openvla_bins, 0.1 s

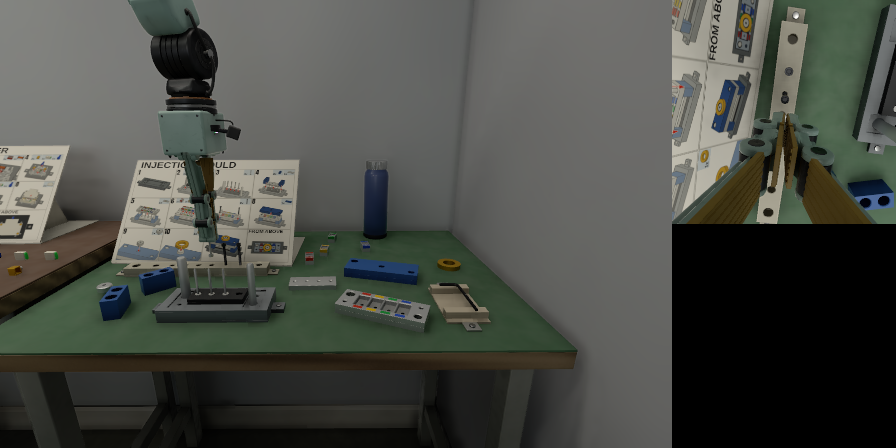R -272 15 702, 1 96 28, 0 28 -96, 1. Base. Camera 1089, -1 -96 -28

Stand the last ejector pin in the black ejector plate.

135 120 114 128 128 128 0 128 128 128
